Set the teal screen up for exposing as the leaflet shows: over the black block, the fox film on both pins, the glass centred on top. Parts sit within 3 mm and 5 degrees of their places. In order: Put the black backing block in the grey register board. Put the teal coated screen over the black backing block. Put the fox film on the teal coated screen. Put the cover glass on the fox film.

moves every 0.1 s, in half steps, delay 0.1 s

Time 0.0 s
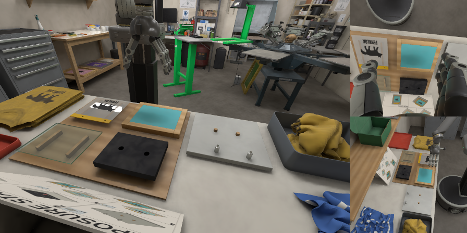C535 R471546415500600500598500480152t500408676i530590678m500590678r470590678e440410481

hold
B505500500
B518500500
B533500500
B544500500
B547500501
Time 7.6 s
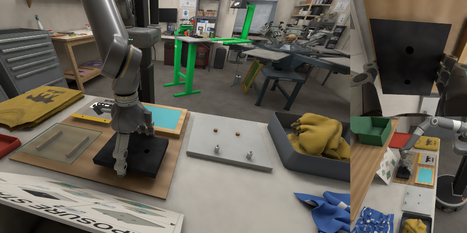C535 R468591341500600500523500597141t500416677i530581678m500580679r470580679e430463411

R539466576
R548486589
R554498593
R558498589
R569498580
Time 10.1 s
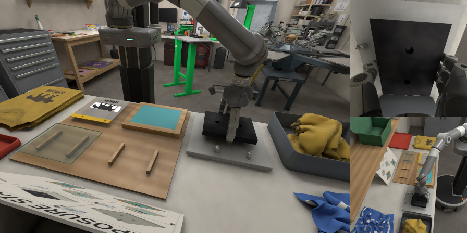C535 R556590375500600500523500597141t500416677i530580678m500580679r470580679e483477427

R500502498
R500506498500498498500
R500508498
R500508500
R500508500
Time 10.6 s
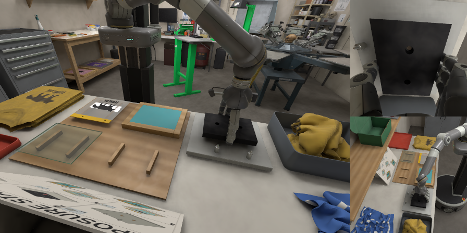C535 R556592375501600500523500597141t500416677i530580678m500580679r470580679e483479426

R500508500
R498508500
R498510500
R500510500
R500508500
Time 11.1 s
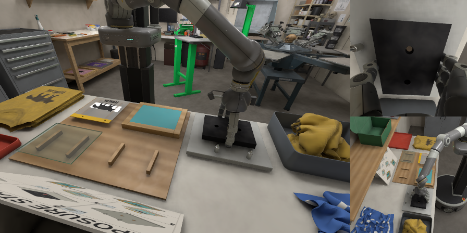C535 R556596375501600500523500597141t500416677i530580678m500580679r470580679e484481426

hold
hold
R500502500t500507502i500495501m500496501r500496501
Rt500500501i500500501m500500501r500500501
Rt500498500i500502500m500502500r500502500
Rt500498500i500503500m500503500r500503500
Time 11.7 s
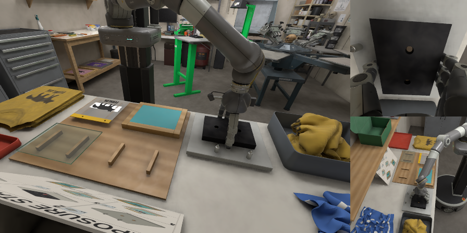C535 R556596375501600500523499597143t500415676i530581678m500581678r470581679e484482426

Rt500497500i500503500m500503500r500503500
Rt500496501i500507500m500507500r500506500
Rt500495500m500506500r500505500
Rt500496499i500506500m500506500r500504500
Rt500497499m500502500
hold
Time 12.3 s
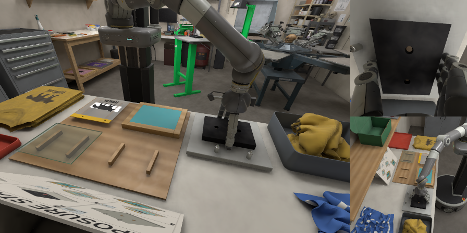C535 R556596375501600500523500597152t500408676i530591678m500591678r470589679e484482426

Rt500499499
Ri500499500m500499500
Rm500498500r500500499
R500492502t500501500i500498500
R498476502
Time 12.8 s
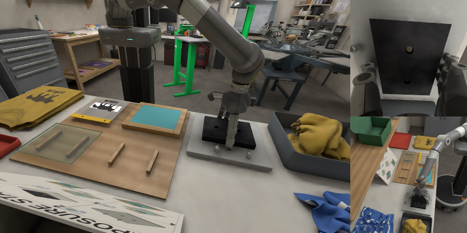C535 R556596375501600500523499597152t500406675i530592678m500590678r470589678e484482426

R488456503t500498498i500502498m500503498r500504498
R470444508t500487492i500514493m500514493r500515493
R447452515t500476484i500522487m500523487r500524486
R423476525t500476482i500522486m500522486r500523486
R408494530502502502500t500483486i500517488m500517488r500517488
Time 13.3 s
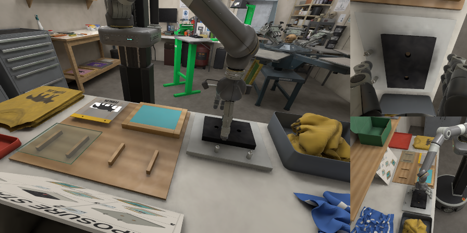C535 R548585378502600499523500597152t500392667i530606670m500606670r470606669e478467425

R404500530
R404502530t500496496m500505496r500504497
R404502532
R404502532
R406504530
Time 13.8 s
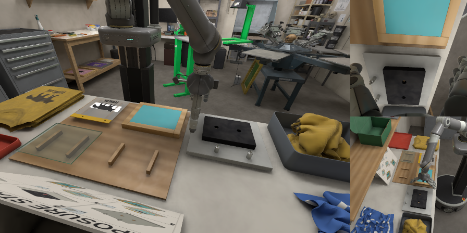C535 R521585387501600500523500597152t500381656i530618661m500618660r470619660e461449425

R406504528
R406502530e459462511
R410502530
R417502527502500502500
R429502522
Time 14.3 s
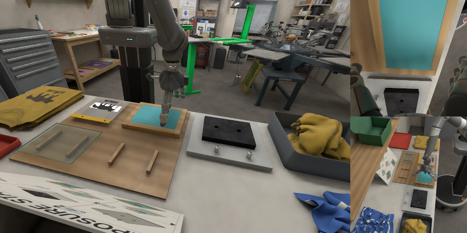C535 R495586395501600500523500597152t500380656i530618661m500618660r470619660e449437427

R443502516
R457502513
R471502510
R482502507
hold
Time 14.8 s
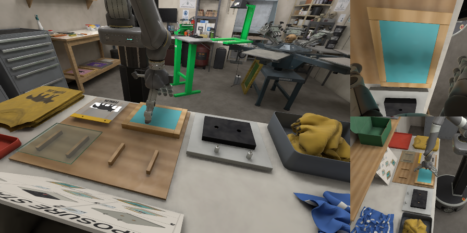C535 R482587399501600501523499597152t500380656i530618661m500618660r470619660e441433429

hold
hold
R500512500
R502526500
R502540500500502500500
R500546498
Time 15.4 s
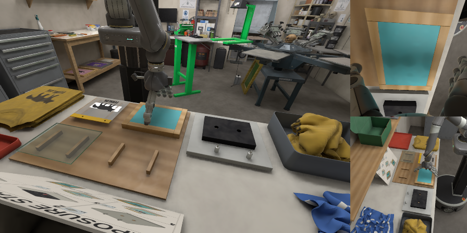C535 R482590399500600501523499597152t500380656i530618661m500618660r470619660e442435427

R500544500
R500538500
R500528500
R500518500
hold
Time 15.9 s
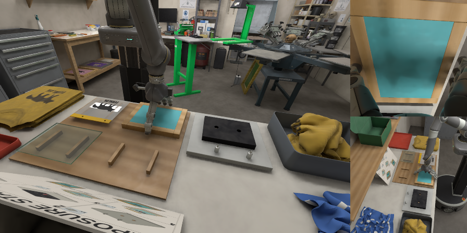C535 R482601399500600501524499597152t500380656i530618661m500618660r470619660e447443423

hold
hold
Rt500504504i500495502m500495502r500495502
Rt500505505i500494503m500494503r500494503
Rm500494503
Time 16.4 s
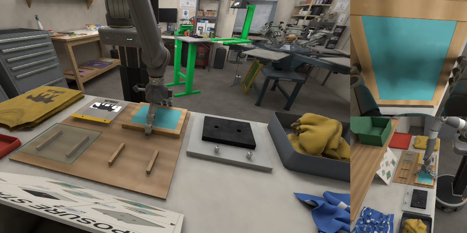C535 R482602399500600501524499597152t500382657i530616662m500615662r470616662e447443423

Rt500501501i500495503m500495504r500495503
Ri500495503m500495504r500495503
R500502502
Rt500502501i500499501m500498501r500499501
Rt500511507i500496503m500494503r500496503
Rt500520512i500491505m500490505r500491505
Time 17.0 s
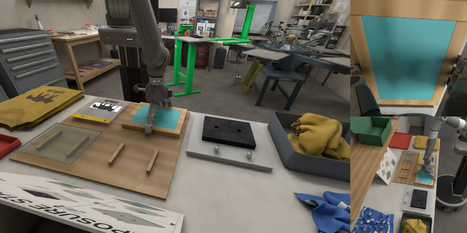C535 R482602399500600501524499597152t500383658i530610665m500610665r470611665e447443423

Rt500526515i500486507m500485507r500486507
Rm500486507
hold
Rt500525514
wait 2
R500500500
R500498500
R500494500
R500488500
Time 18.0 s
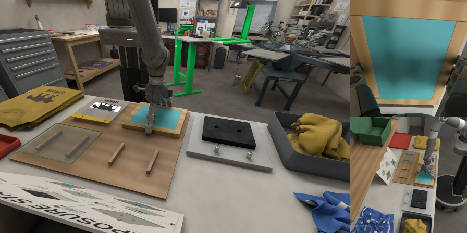C535 R482602399500600501524499597152t500385660i530608666m500608666r470608666e447443423

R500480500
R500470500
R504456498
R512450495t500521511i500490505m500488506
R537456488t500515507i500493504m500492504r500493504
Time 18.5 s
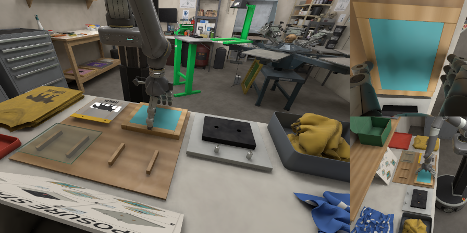C535 R483593399500600500524500597152t500404671i530599671m500598671r470599671e445438426

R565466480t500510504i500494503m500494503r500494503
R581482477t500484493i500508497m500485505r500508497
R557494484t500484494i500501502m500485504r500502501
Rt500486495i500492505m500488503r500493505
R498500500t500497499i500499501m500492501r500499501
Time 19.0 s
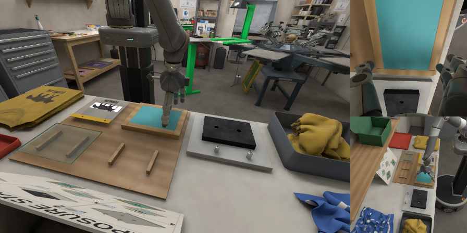C535 R498587394500600501524499597152t500399670i530599673m500581677r470599672e448438426

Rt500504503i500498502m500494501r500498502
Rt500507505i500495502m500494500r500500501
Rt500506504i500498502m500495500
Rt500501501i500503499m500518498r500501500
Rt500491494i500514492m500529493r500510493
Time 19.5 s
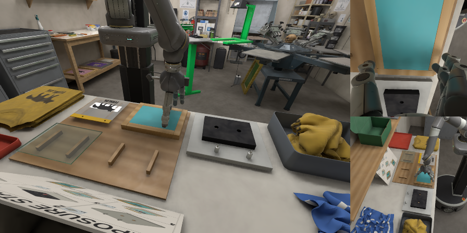C535 R498587394500600501524499597146t500402673i530592677m500572678r470594676e448438426

Rt500481486i500520486m500533487r500519487
Rt500478483i500521486m500530484r500521486
Ri500516489m500521487r500516489
Rt500492492
Rm500504497
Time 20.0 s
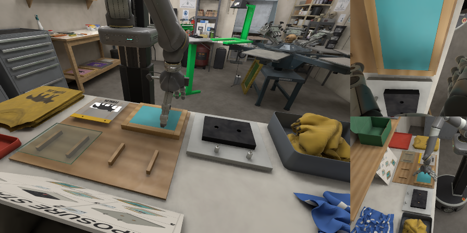C535 R498587394500600501524499597152t500382658i530617661m500617662r470617661e448438426

hold
hold
hold
R514504495
R529512490
R531528490
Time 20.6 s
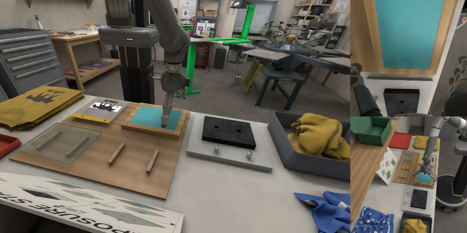C535 R500588393500600501524499597152t500381656i530618660m500619660r470618660e449439426

R526546492
R514552495
R504546498
R500534500
R500524500
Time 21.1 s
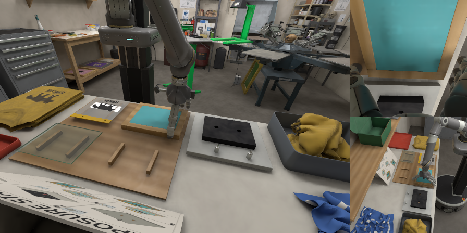C535 R504600392500600501524499597152t500381656i530618660m500619660r470618660e455449422

hold
R498502500
hold
Rt500504504i500495503m500495503r500495503
R500500500i500494503m500494503r500494503
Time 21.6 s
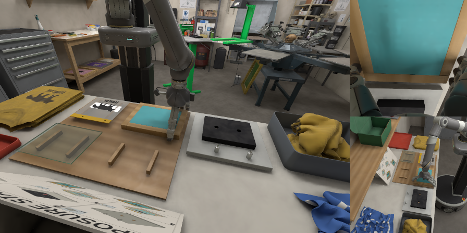C535 R504602392500600501524499597152t500381656i530618660m500619660r470618660e456451421

Rt500504504i500494503m500494503r500494503
Rt500501500i500495503m500495503r500495503
Ri500495504m500495504r500495504
Ri500495504m500495504r500495504
Rt500498499i500499500m500494505r500500499
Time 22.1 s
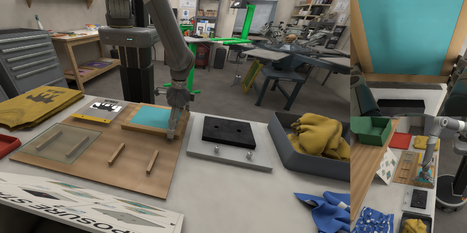C535 R504602392500600501524499597152t500383658i530610665m500610665r470610665e456451421

Rt500506505i500496502m500496502r500496502
Rt500516510i500492504m500492503r500492504
Rt500524514i500488506m500488505r500487507
hold
Ri500488506m500489506r500487507
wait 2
Rt500522512
R496502498 B500500501
B500500503
